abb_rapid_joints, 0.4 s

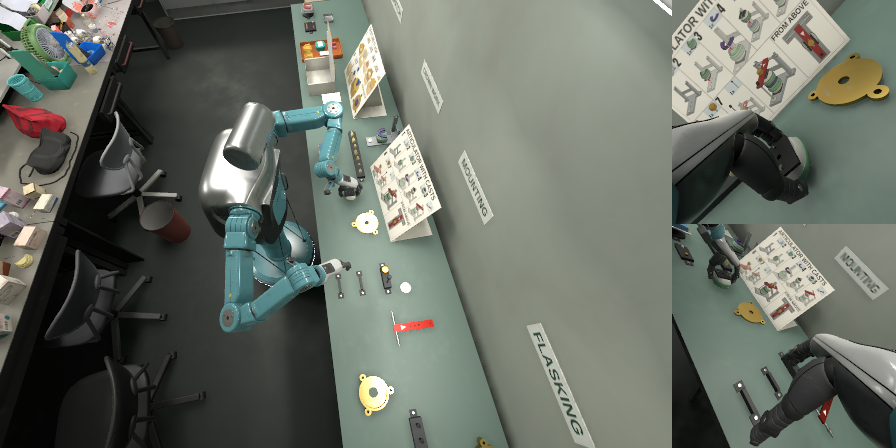R joints 18 77 22 123 96 -84 -2, 418 -362 169, 0 0 -100, 82 57 0, 96, tips 15 -12 123, 21 106 124, 4 106 125. L joints 98 26 -97 124 48 -97 108, 464 74 28, 0 0 -100, -98 -18 0, 57, tips 15 -9 124, 21 -81 125, 5 -81 125. Torso joints 226. Base. Camera 484 -647 1168, -6 44 -90, 100 6 -3
T_ROB_R: MoveAbsJ [18.0,76.5,22.1,123.0,95.5,-84.3,-1.8], vmax, fine, tool0;
T_ROB_R: g_MoveTo 96.0;
T_ROB_R: Set_thumb [15.1,-12.0,123.1];
T_ROB_R: Set_index [21.2,105.7,124.2];
T_ROB_R: Set_middle [4.1,106.3,125.3];
T_ROB_L: MoveAbsJ [97.9,26.1,-96.9,124.5,47.8,-97.3,108.4], vmax, fine, tool0;
T_ROB_L: g_MoveTo 56.9;
T_ROB_L: Set_thumb [15.1,-9.3,124.3];
T_ROB_L: Set_index [21.0,-81.1,125.4];
T_ROB_L: Set_middle [4.6,-81.4,125.3];
Set_torso [226.1];
Set_base [0.0,0.0,0.0];

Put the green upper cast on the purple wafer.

T_ROB_R: Set_thumb [15.0,-12.0,123.1];
T_ROB_R: Set_index [21.2,105.6,124.3];
T_ROB_L: g_MoveTo 50.5;
T_ROB_L: Set_thumb [15.3,-15.1,124.2];
T_ROB_L: Set_index [21.1,-76.4,125.4];
T_ROB_L: Set_middle [4.4,-78.0,125.4];
